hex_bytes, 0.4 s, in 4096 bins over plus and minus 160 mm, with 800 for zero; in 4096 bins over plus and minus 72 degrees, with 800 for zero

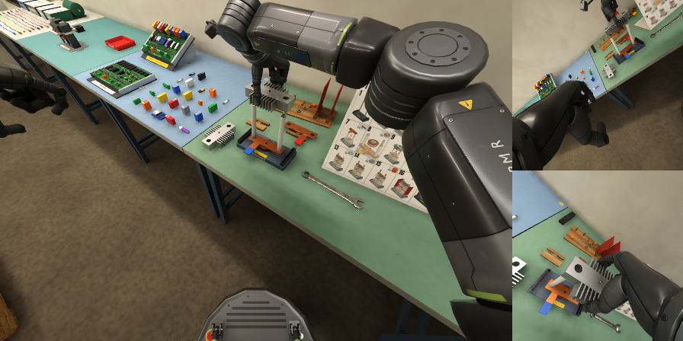R 34 318 533, 7 100 -3, 58 -1 82, 86, tips 16 0 125, 23 102 125, 7 100 126, -10 43 56, -22 42 50. L -398 245 301, 0 100 0, -57 0 -82, 30, tips 16 -16 107, 16 -78 108, 6 -44 74, -10 -40 66, -21 -39 59. Base. Head 0 48. Camera 562, 0 79 62, 100 0 0

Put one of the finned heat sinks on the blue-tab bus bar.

80D7F78E2800800800422800800800800800800800800800800800800800800800800800800800800800B03800800800800800800800800800800800800800800800800800800800800
